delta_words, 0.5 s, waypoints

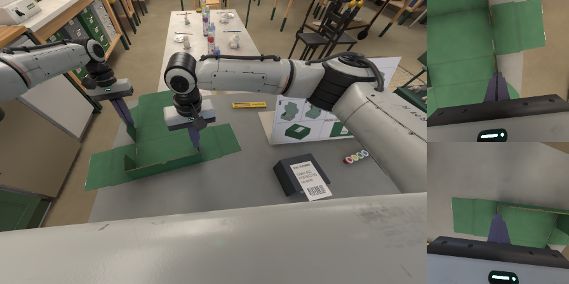R -62 423 271, 0 100 1, -97 0 -26, 0. L -350 456 392, 6 97 -23, -96 -1 -28, 2. Base. Head -5 57. Camera 513, 0 84 54, 100 0 0

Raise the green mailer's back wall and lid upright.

R right 1 down 6 near 2 tipaway 0 open 1 L right 2 up 8 near 7 tipaway 7 tipleft 2 close 2 B500500500
